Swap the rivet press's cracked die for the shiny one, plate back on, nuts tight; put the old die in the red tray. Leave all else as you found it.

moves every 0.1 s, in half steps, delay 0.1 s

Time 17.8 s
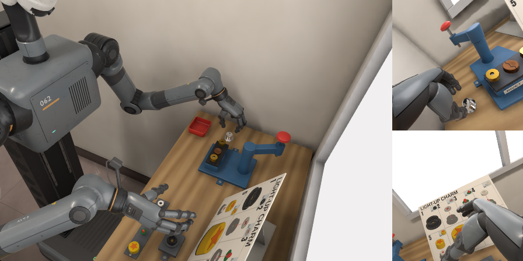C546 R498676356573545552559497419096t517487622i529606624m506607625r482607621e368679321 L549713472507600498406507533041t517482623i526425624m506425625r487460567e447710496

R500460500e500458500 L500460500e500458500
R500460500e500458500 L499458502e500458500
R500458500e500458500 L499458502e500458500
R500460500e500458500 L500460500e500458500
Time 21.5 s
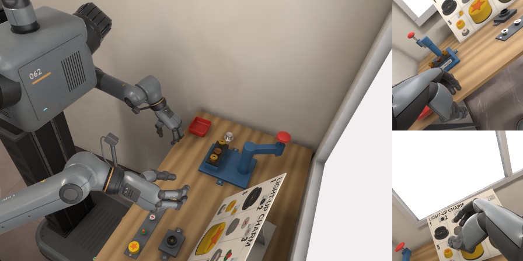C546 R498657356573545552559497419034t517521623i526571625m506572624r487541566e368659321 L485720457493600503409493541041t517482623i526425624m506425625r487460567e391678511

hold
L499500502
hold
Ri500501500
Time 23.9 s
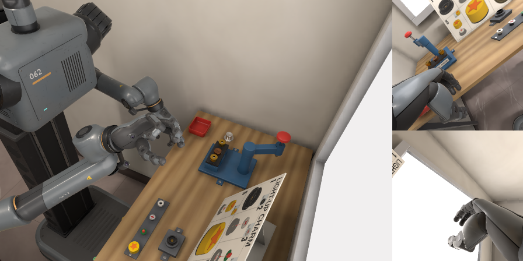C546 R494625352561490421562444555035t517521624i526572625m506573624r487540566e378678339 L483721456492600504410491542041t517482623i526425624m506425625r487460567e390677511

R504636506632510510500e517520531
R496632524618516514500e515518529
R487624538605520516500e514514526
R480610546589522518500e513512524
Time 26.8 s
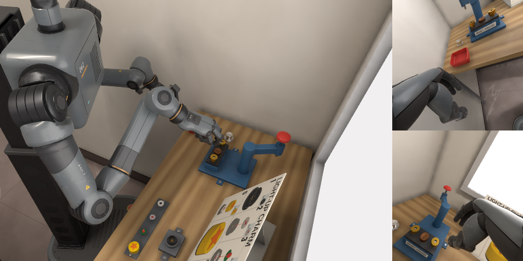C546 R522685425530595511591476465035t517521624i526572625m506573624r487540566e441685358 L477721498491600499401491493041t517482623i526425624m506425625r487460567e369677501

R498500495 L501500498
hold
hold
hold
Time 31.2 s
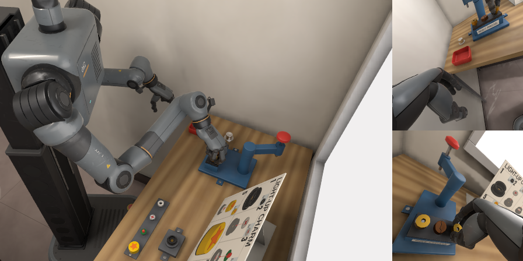C546 R529714429500600500569500428016t517531623i525563624m506567624r487540562e451686383 L477721499491600499401491491041t517482623i526425624m506425625r487460567e369677501

R496500501500410500500
R494500500500386500500t502521492i499489496m500490496r500501497e488486377
R492498497500388500500t502523491i499487495m500488495
R494498498500428500500t502526490i499485495m500487495
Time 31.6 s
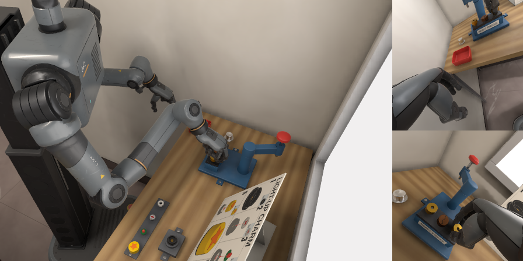C546 R529714430500600499597500475016t518532623i525563624m506566624r487540559e449685367 L477721499491600499401491491041t517482623i526425624m506425625r487460567e369677501

Rt502527489i499484494m500486494r500501499
hold
Rt501526489r500501499
R498498499500492500500
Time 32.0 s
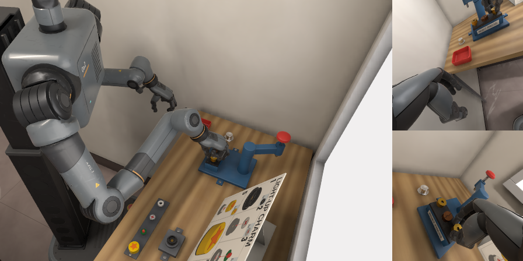C546 R529714429500600499600500506015t518533623i525563624m506566624r487542557e449683358 L477721499491600499401491491041t517482623i526425624m506425625r487460567e369677501

R496500499500458500500
R494500498500420500500
R493500495499396502500
R493500495499384502500
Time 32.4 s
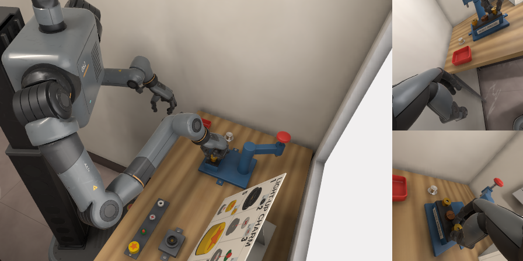C546 R528715429501600499594500535015t517533623i525563624m506567624r487542557e450679350 L477721499491600499401491491041t517482623i526425624m506425625r487460567e369677501

R496500494501384503500
R498500495501388503500
R498500493499390502500
R500500494499390502500
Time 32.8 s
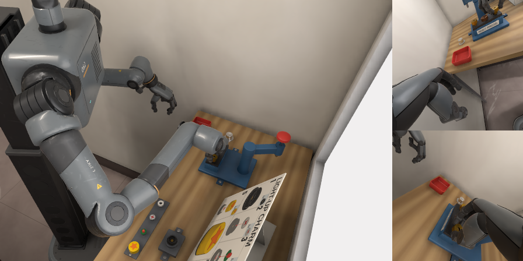C546 R528714428501600499536501593015t516533623i525562624m506567624r487542557e462661339 L477721499491600499401491491041t517482623i526425624m506425625r487460567e369677501

R499500496499388502500
R501500496499382502500
R503500497499380502500
R503500499499378502500
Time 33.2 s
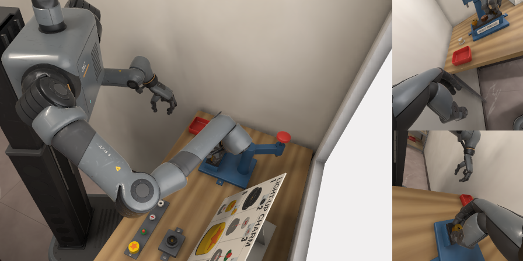C546 R528714427501600500455501589015t516533623i525562624m506567624r487542557e477653349 L477721499491600499401491491041t517482623i526425624m506425625r487460567e369677501

R503500499498378499500
R502500501498380499500t504527489i499487496m500485494r500501500
R502498501498410499500
R500498500498458499500
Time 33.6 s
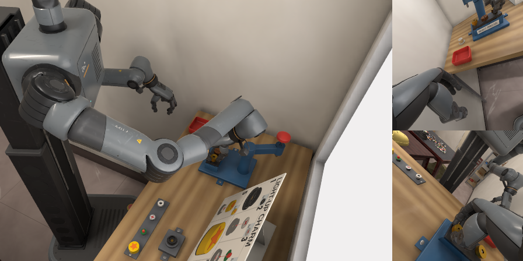C546 R529714427500600501405500532015t516532623i525561624m506566624r487542557e488648371 L477721499491600499401491491041t517482623i526425624m506425625r487460567e369677501

hold
hold
R498500499t503527489m500487495
R499498504t501513496i500494498m500494498
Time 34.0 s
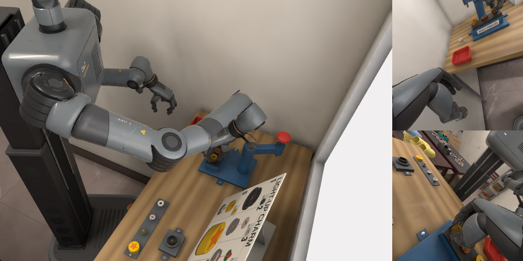C546 R530714427500600500400500503015t517532623i525561624m506566624r486543557e489647376 L477721499491600499401491491041t517482623i526425624m506425625r487460567e369677501

R499498508t500499500i500501500m500499500
R500494506m500501500
R500490506501506498500t499499500i500501500m500502500
R501488504501538498500t499499500i500502500m500502500
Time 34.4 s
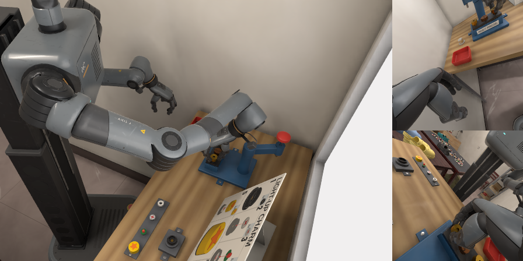C546 R529714428499600500400499503019t518529623i525563625m506566624r486543557e489646377 L477721499491600499401491492041t517482623i526425624m506425625r487460567e369677501

R499490502500576500500t500498500i500502500m500503500e486510438
R499494497500602500500t500494500i501506500m500504500r500498504
R499498496500616500500i501506500m500503500r500497506
R499500496503622499500t500496500i500504500m500501500r500498507
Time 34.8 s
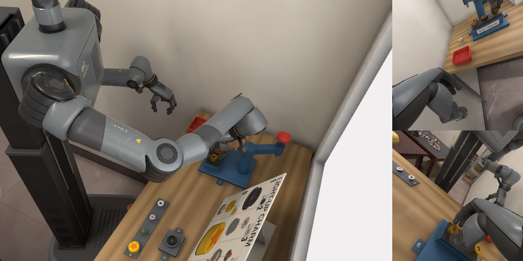C546 R529712429500600499412500548025t517527623i525567625m506570624r486543557e486649365 L477721499491600499401491491041t517482623i526425624m506425625r487460567e369677501

R499498497503620499500r500499506
R498498499503616499500e434516409
R498500499503614499500
R496502499503610499500r500500501
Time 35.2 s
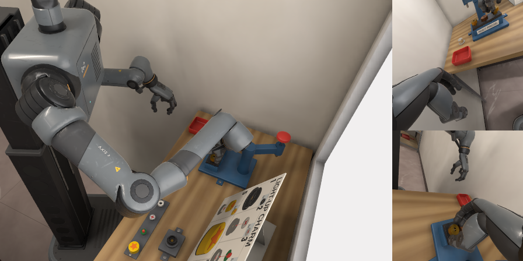C546 R529712428500600499481501598031t517523623i526571625m506571624r487540565e474654345 L477721499491600499401491491041t517482623i526425624m506425625r487460567e369677501

R497500501503606499500r500500501e437540469
R497498503503606499500
R498498506501610498500
R499498504501616498500
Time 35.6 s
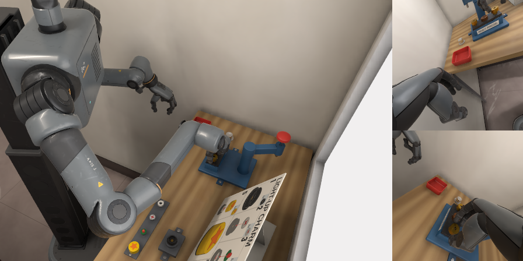C546 R529712428499600499557501582031t517523623i526571625m506571624r487540566e461662338 L477721499491600499401491491041t517482623i526425624m506425625r487460567e369677501

R501498504501620496500
R501500503499622497500
R501500503499622497500
R501502503499622497500
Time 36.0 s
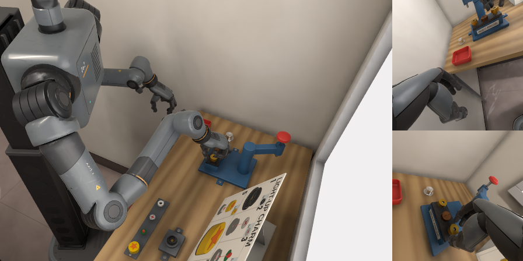C546 R529712428499600501600501510031t517523623i526571625m506571624r487540567e453678352 L477721499491600499401491491041t517482623i526425624m506425625r487460567e369677501

R501510503498622499500e512526629
R499512504498600499500e513510608
R499506502496552499500
R500500500498516499500
